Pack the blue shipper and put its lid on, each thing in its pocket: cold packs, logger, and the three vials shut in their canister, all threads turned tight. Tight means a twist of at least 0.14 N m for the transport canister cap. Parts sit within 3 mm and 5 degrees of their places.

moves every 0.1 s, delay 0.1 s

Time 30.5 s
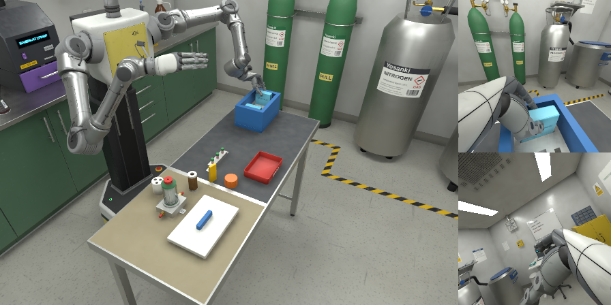C537 R471609531578525558563459434104t509490633i525612635m507613635r489613631e365673493 L548700652552581472453500412014t515472634i516432635m507452568r489453560e498607707

L498504500t500477493
L498504499t500477493
L498504499t500477493
L498503499t500477493
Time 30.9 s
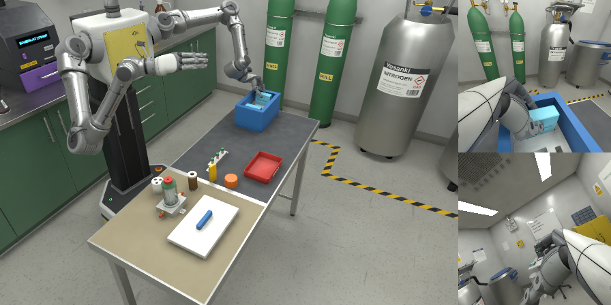C537 R471609531578525558563459434104t509490633i525612635m507613635r489613631e365673493 L548702651552581473453500411014t515472634i516432635m507452568r489453560e499609707

L498504499t500477493
L498504499t500477493
L498504500t500477493
L498504500t500477493
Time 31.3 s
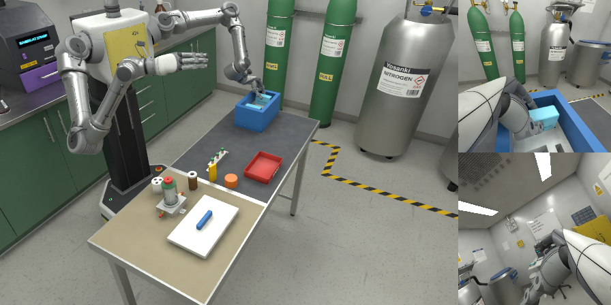C537 R471609531578525558563459434104t509490633i525612635m507613635r489613631e365673493 L548704651552581473453500411014t515472634i516432635m507452568r489453560e499610706

L498498500t500477493
Lt500477493
Lt500477493
Lt499477493
